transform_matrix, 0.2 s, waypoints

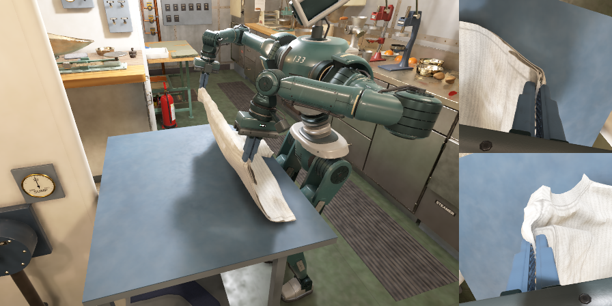R 385 -306 1081, 23 0 -97, -97 0 -23, 4. L 388 315 1081, 25 0 -97, 97 0 25, 4. Base. Camera 619 921 1490, -24 -82 -52, -96 28 0
right matrix: 0.004 -0.973 0.232 0.385 -1.000 -0.003 0.004 -0.306 -0.003 -0.232 -0.973 1.081; gripper: 0.004
left matrix: -0.002 0.968 0.250 0.388 1.000 0.001 0.003 0.315 0.003 0.250 -0.968 1.081; gripper: 0.004
base: 0.000 0.000 0.000

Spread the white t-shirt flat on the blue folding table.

right matrix: 0.004 -0.972 0.233 0.399 -1.000 -0.003 0.004 -0.307 -0.003 -0.233 -0.972 1.070; gripper: 0.006
left matrix: 0.000 0.968 0.250 0.401 1.000 -0.001 0.004 0.315 0.004 0.250 -0.968 1.070; gripper: 0.000
